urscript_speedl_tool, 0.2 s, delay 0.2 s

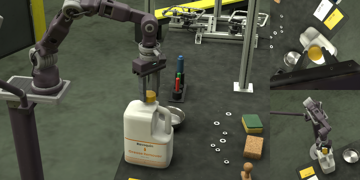R 41 750 1280, 0 100 0, -76 0 -65, 46. Camera 1021, -1 49 87, 100 1 0

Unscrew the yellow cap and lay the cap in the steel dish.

speedl(in_tool([-0.001, -0.003, -0.053, 0.00, 0.00, 0.00]), a=5)
rq_move(171)
